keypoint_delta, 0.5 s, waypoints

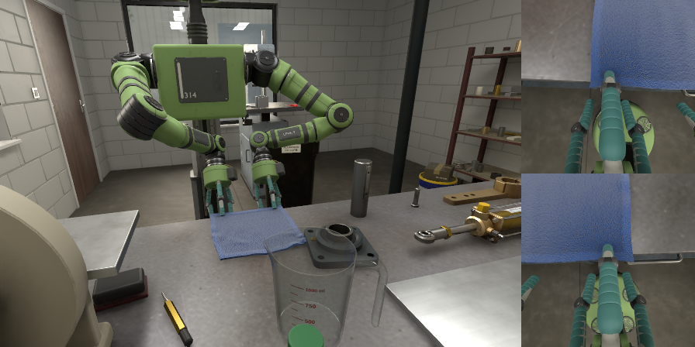R -126 378 737, 15 78 -61, -75 -32 -58, 53. L 25 378 772, 15 77 -61, -75 -32 -59, 53. Camera 372, -1 32 95, 100 3 0

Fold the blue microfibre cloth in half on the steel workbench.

R500504503488463448530476488 L500504502527475489485463449
